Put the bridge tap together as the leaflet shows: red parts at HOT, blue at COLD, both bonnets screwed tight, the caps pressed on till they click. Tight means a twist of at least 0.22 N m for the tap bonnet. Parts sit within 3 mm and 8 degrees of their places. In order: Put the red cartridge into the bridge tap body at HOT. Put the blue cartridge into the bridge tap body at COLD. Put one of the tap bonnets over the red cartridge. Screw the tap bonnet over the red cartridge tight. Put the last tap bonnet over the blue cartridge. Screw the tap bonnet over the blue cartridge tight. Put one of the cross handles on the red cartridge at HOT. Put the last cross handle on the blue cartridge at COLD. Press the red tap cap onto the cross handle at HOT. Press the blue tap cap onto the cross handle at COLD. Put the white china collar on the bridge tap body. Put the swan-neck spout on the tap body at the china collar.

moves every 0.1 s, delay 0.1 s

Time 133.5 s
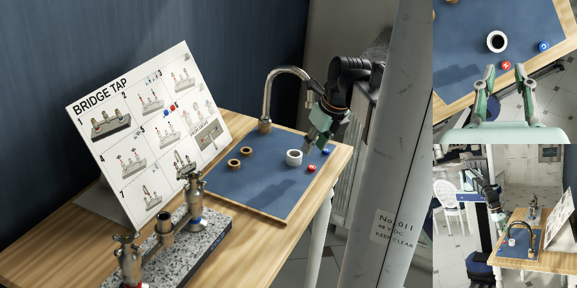C533 R558659490484595526586500550033e569602450

hold
hold
hold
hold
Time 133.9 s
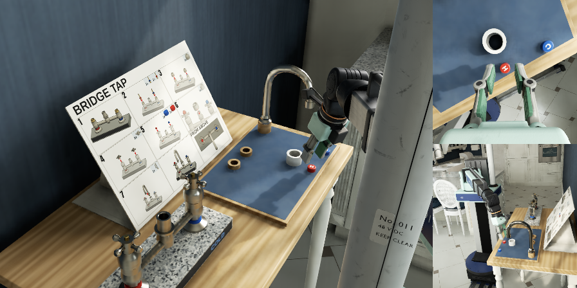C533 R558664490485595527587500550033e569608450

R501508499
R501516499
R501521499
R500521500
R499515501
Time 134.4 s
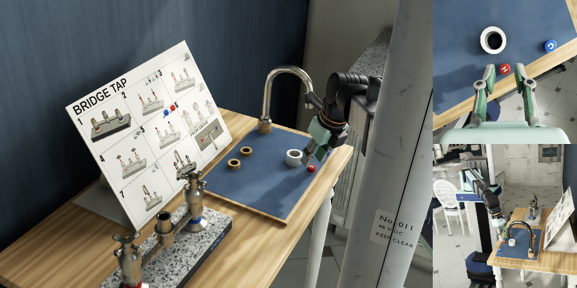C533 R559668490485595527587500550033e569612450

R499509501
hold
R500502500
hold
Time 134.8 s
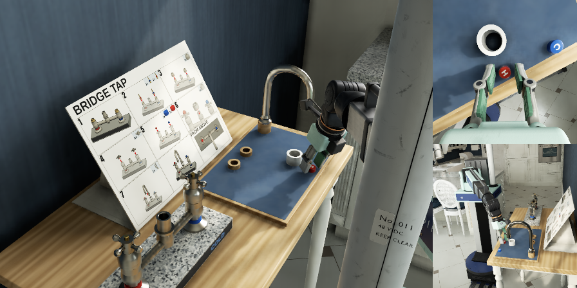C533 R558671490485595527587500550033e569614450

R500501500500500500467
hold
R500500500
hold
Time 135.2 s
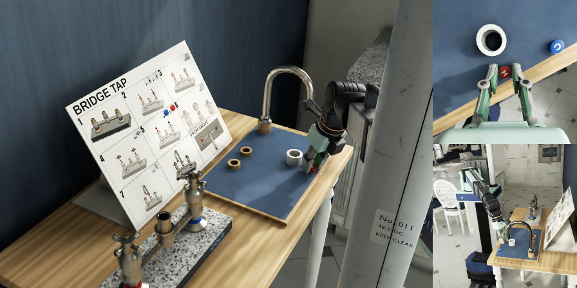C533 R558672490485595527587500550020e569614450

R500494500
R500483500
R498470498
R494458494500498500500
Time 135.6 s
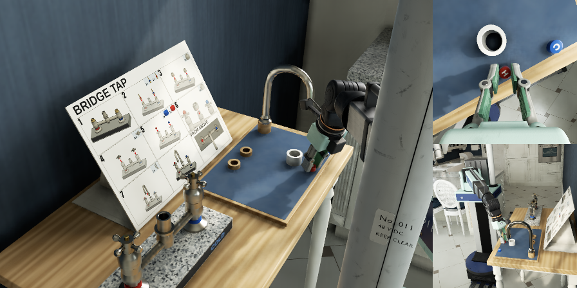C533 R558670490485595527587500550020e569613450

R485453485500495500500
R474453474499493500500
R464458464499491500500
R457465456499490499500
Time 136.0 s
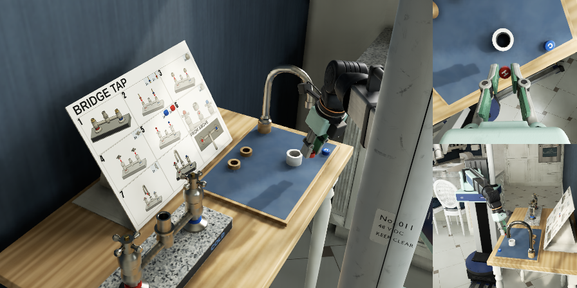C533 R554655485484595526584500554020e565599445

R453472452499489499500
R451477450499488499500
R450479449499488500500
R449480448499487500500
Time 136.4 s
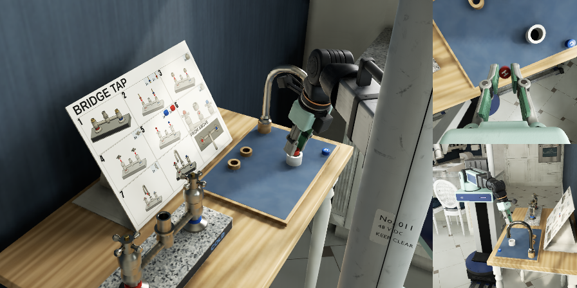C533 R542647473483596523579499562020e557593435

R449480448499486500500
R449479448499486500500
R450480448499486500500
R450480449499485501500
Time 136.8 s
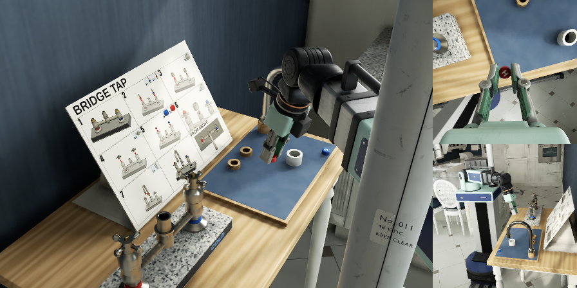C533 R526641457480596520569499572020e545588422

R450480448499485501500
R449480449499485501500
R449479448499485501500
R449480448499485501500
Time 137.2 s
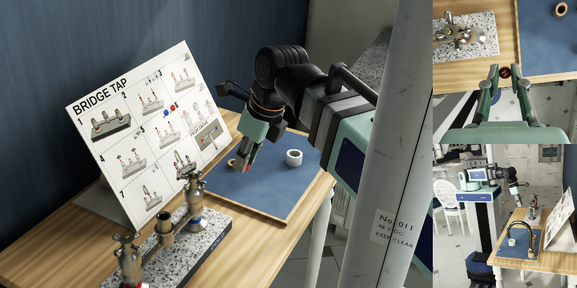C533 R511635441477596516557500582020e535583410

R449479448500485501500
R450480449500486501500
R449479449500486501500
R450480449500487501500
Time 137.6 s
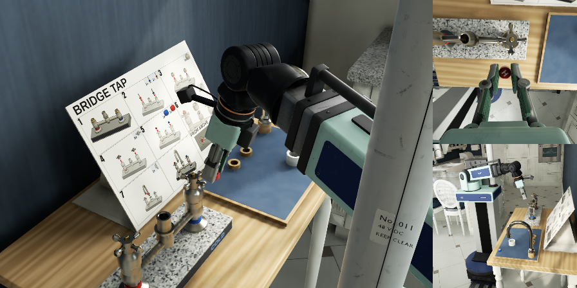C533 R493628423474596512542499591020e521577395

R449480448500487501500
R449480448500488502500
R449484448499488502500
R449489449499489502500
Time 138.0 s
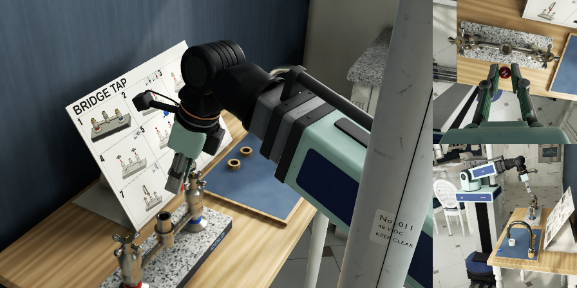C533 R478621407472596509530499595020e510573384

R455503454500490501500
R465519464500492501500
R477531476500494501500
R488535488
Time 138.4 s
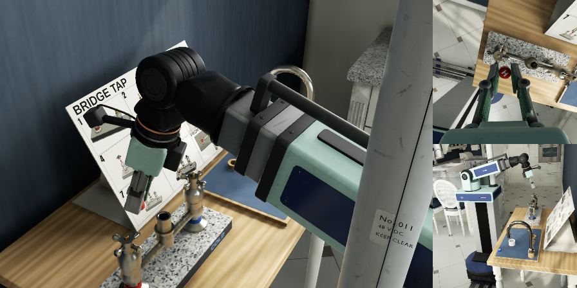C533 R465623394471595506520499598020e501575376

R495529495
R499518498
R500509499
R500503500
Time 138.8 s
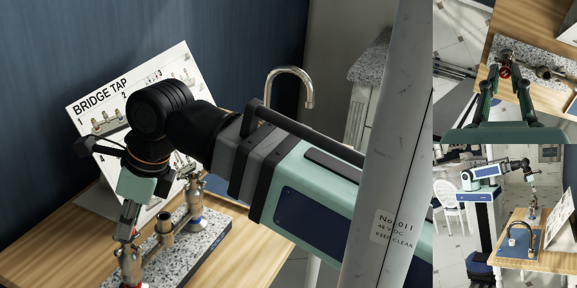C533 R463631392470595505518500598020e501581375

hold
hold
hold
R499500502
R497501503
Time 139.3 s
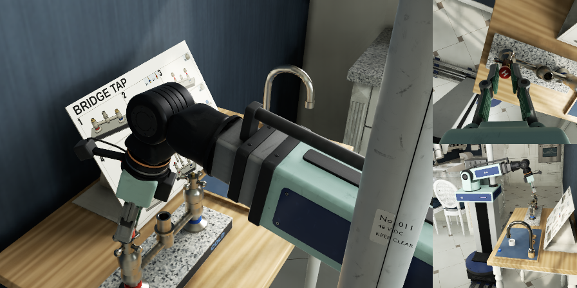C533 R463631392470595506518500598020e500581375

R496501505500501501500
R495501505
R496503504
R498505502
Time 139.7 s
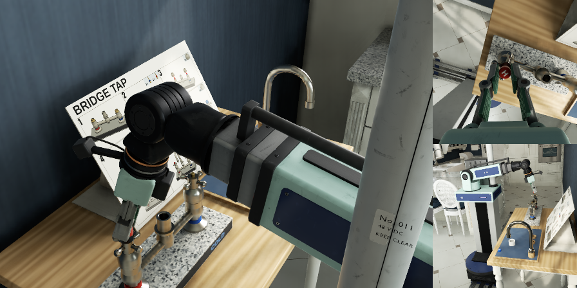C533 R462632393469595506518500598020e500581376

R499507501
R500507500
R500507500
R500507500
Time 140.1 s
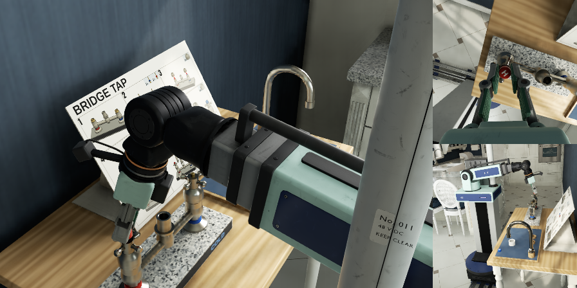C533 R461634393469595506519500598020e499583376

R500508500
R500508500
hold
hold
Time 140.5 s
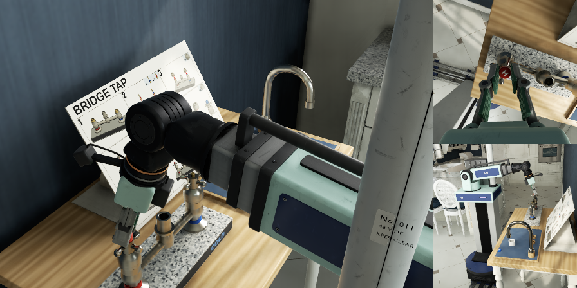C533 R461635393469595506519500598020e499584376

hold
R500503500
R500502500500500499515
R500502500500500499513
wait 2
R500498500
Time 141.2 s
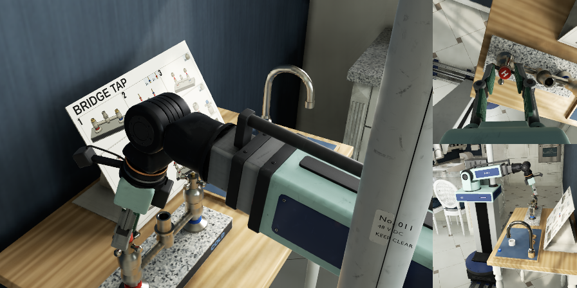C533 R461636393470595506519500598033e499585376

R501489500
R503478501
R510470507500502500500
R518469516499504500500
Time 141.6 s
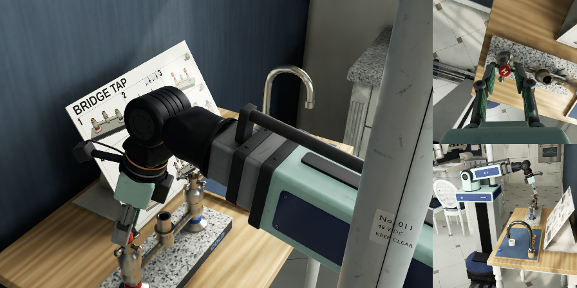C533 R462632394470595506519500598033e499583376

R529480530499507500500
R539492542499508499500
R546504549500510499500
R550510552500511498500
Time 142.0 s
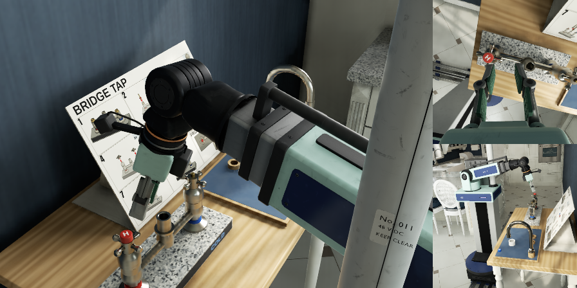C533 R470626402470595507525501597033e505577381

R552513553500513498500
R552514554500513498500
R552514554500514499500
R551514554500514499500
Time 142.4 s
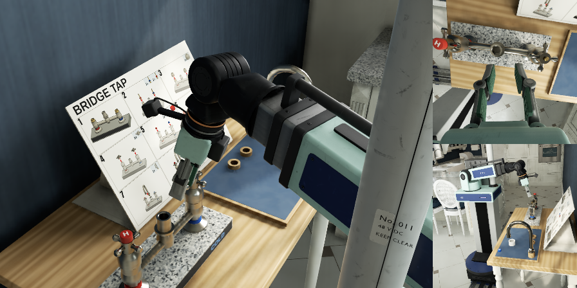C533 R486630419473596510537501593033e516579393

R551514554500515499500
R551514554500516498500
R552514554501516498500
R552514554501516498500
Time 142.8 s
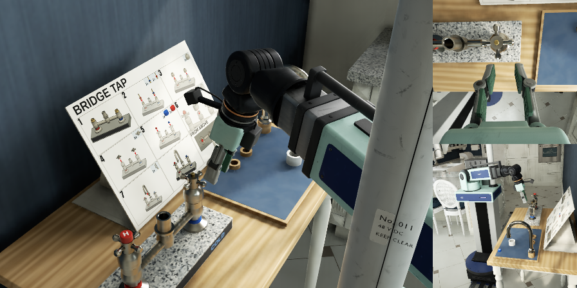C533 R501634435475596514551501586033e527583405

R552514554501516499500
R551514554501516499500
R551514554501517500500
R551514554501517500500
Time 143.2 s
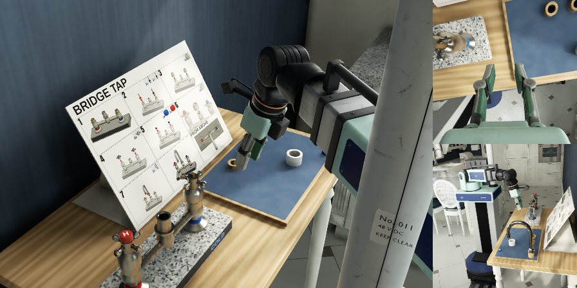C533 R519639454479596519567500575033e540587420

R551514554501516500500
R552513554501516500500
R552513554501515500500
R552514553501515500500
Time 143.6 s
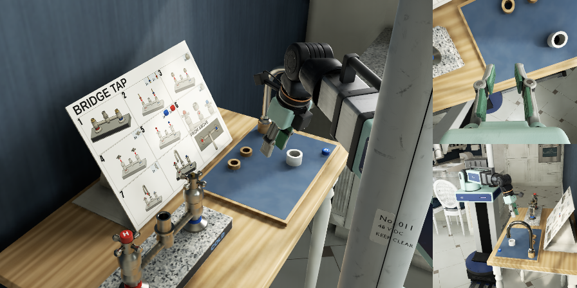C533 R534643470482596522578500562033e551590434

R551514554502515500500
R551514554502515500500
R551514554502514500500
R551514553502513500500
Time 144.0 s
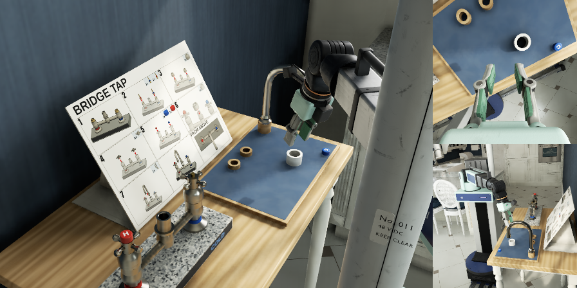C533 R550647487485595526587500550033e562594447

R551516553502512500500
R549519551502511500500
R542526544501509501500
R533532536501508501500
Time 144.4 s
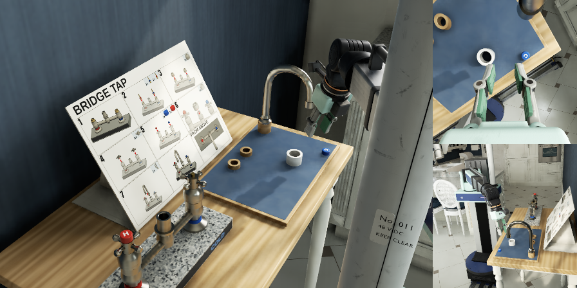C533 R564653503488595529592500539033e573599461

R521534524
R511532513
R504523506
hold
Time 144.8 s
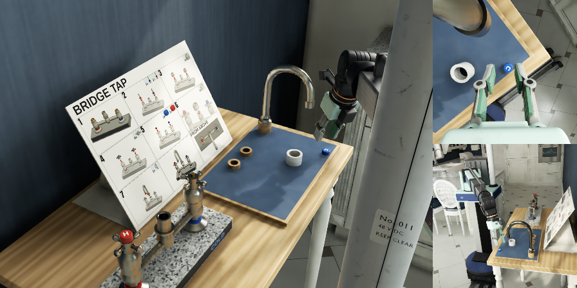C533 R570663509488595530594500535033e577607467

hold
hold
hold
R503503497
R506507495
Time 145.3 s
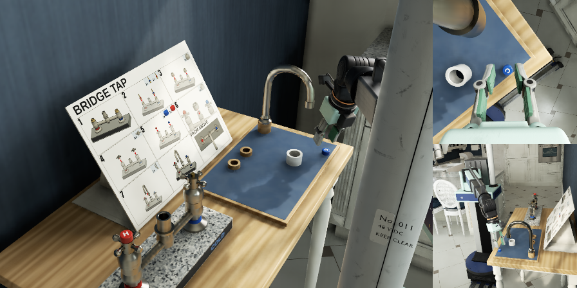C533 R570664509489595530594500535033e577608467

R506513496
R504518499
R502518501500500499500
R500516502
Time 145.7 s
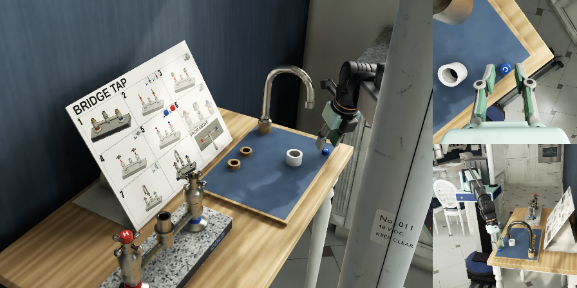C533 R571669508489595531594500535033e578612466

R500510501
R500506501
hold
R500502500
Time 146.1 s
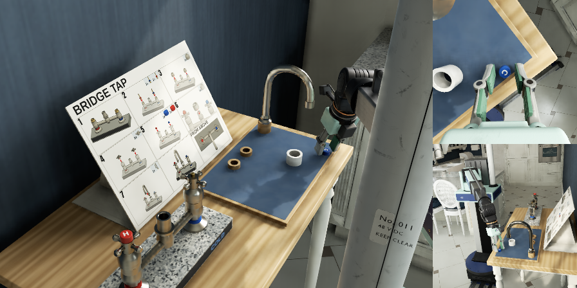C533 R571671509489595530594499535033e578614466

R500501500500500500467
hold
hold
hold
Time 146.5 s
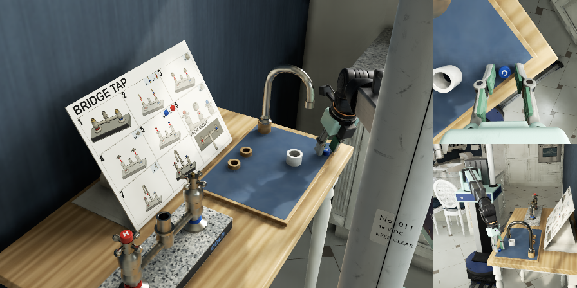C533 R571671509489595531594499535027e578615466

hold
hold
R500498500
R499489500
R498477498
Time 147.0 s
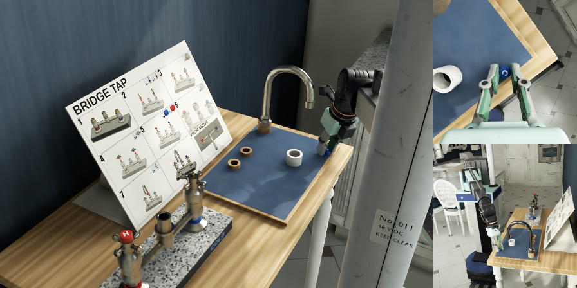C533 R571671509489595530594499535020e578614466

R491466492500499500500
R483459484500497500500
R470459474499494500500
R460461465499491500500
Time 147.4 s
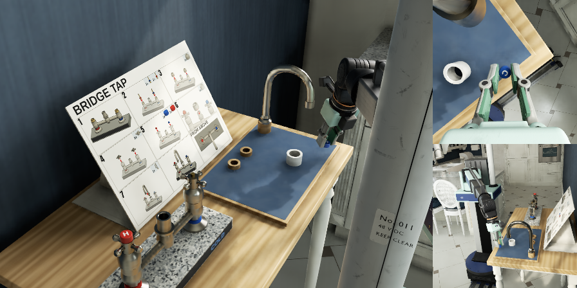C533 R568662506489595530593499536020e575605463

R453467458499489500500
R448471455499488500500
R447474453499487500500
R446474453499487500500
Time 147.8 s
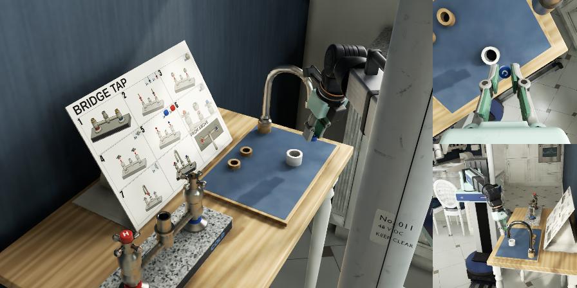C533 R554651494486595528589499546020e564596451

R446475453499486500500
R446475453499486500500
R446476453499485500500
R446475453500485501500
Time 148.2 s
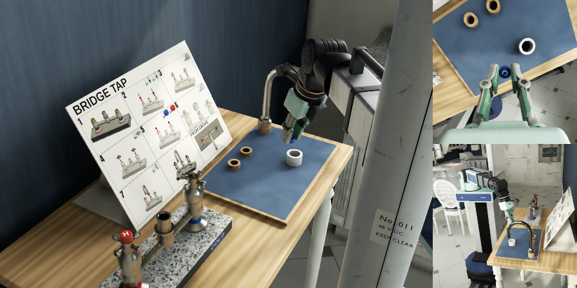C533 R540644481483595526582499557020e555591442

R447475452500485501500
R447475452500485501500
R446475452500485501500
R446475452500485501500
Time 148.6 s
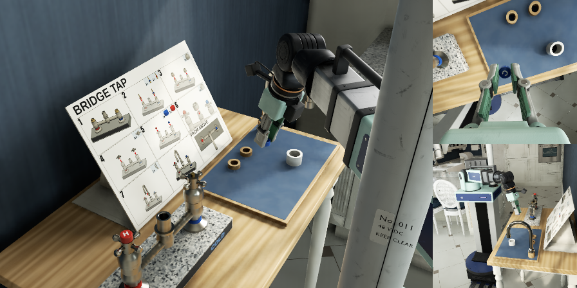C533 R522636465479595522571499570020e541583427

R446475453500486501500
R446476453500487501500
R446477453500488501500
R447481453500489501500
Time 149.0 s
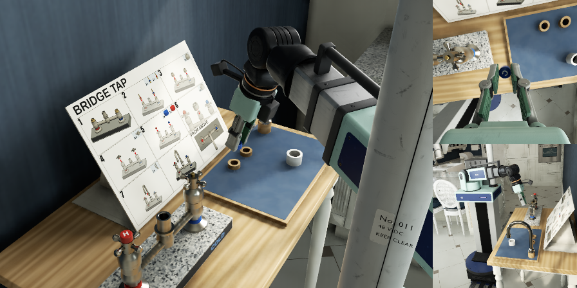C533 R507629452476595520561499579020e532579418

R452491457500490502500
R459504464500492502500
R472517475
R484523486499497501500
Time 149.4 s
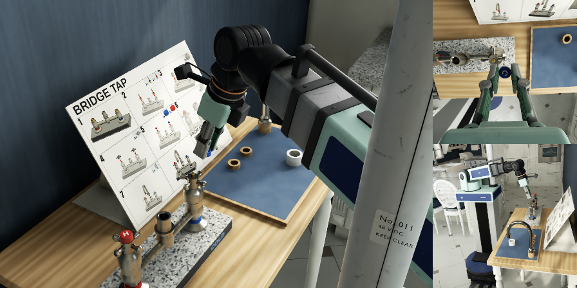C533 R491626437473595517552499586020e520577407

R494520494
hold
hold
hold
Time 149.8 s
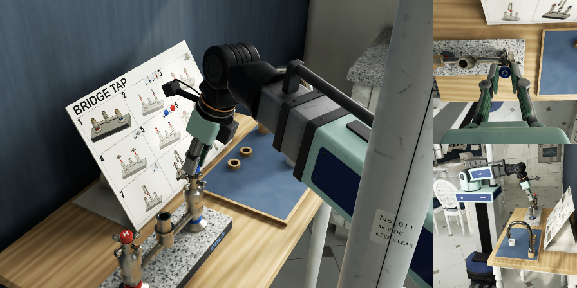C533 R488631435472595516550501587020e519581406

hold
R500500501
R499500502
R498500503501501500500
R497501504
R497501505
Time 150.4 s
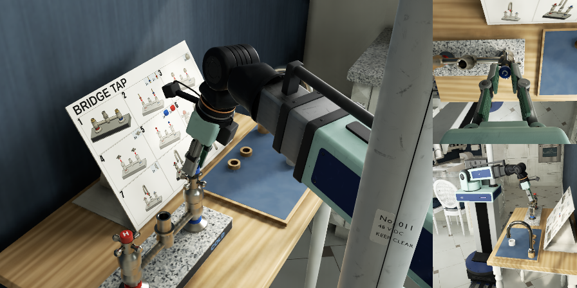C533 R488631435472595516550500586020e519581406

R497503504501501500500
R498505502
R499506501
R500507500
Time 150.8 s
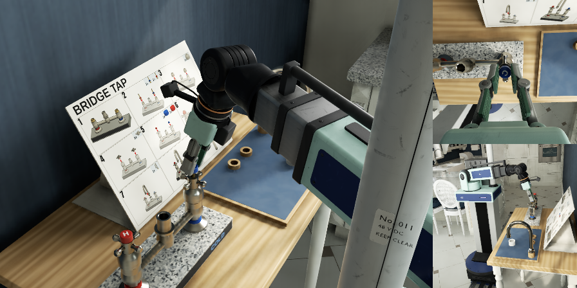C533 R487632436472594517551499586020e518582406

R500508500
R500508500
R500508500
R500508500
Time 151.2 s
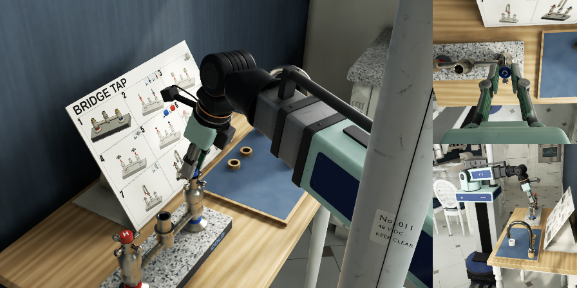C533 R487635436472594518551499586020e518584406

hold
hold
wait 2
R500502500499500499515
R500502500499500499513
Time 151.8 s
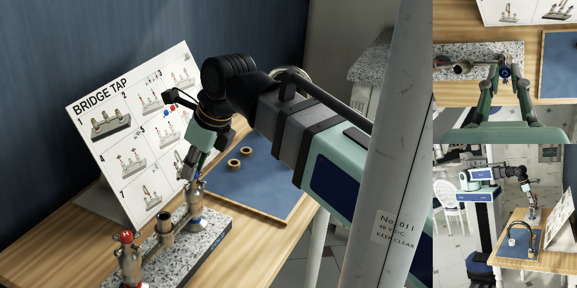C533 R487635436472594518551499586020e518584406

hold
R500500500500500500500
R500497500
R501489500
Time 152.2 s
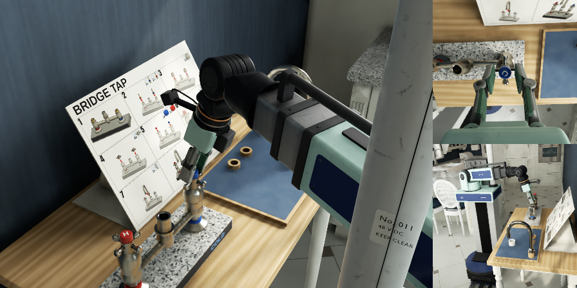C533 R487636436472595517551499586033e518585407

R503479500
R510472506500502500500
R518472515500504500500
R530484528499506500500
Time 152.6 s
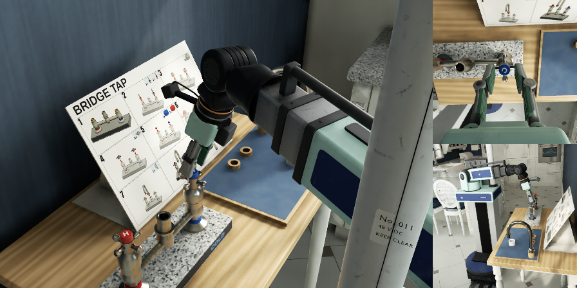C533 R489630437472594518552499585033e519579407

R540498539499508500522
R547510546499509499500
R550517550499511499500
R551520550500512499500
